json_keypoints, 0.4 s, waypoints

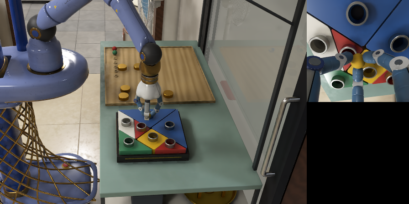R 456 -332 952, 0 1 -100, 75 -67 -1, 18, tips 0 -17 145, 15 9 145, -14 8 145. Base. Camera 311 -1436 1796, 12 81 -58, 99 -11 5
{"arm": {"points": [456.5, -332.8, 1072.3, 442.2, -319.2, 952.4, 470.6, -344.5, 952.2], "thumb": [0.0, -17.2, 144.8], "index": [15.2, 8.5, 144.8], "middle": [-14.2, 8.3, 144.6]}, "base": [0.0, 0.0, 0.000]}

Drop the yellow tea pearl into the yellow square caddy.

{"arm": {"points": [466.4, -396.3, 1068.9, 458.4, -388.4, 948.9, 475.8, -403.9, 949.0], "thumb": [0.0, 1.9, 134.1], "index": [-10.9, -6.4, 126.4], "middle": [11.0, -5.9, 126.3]}}
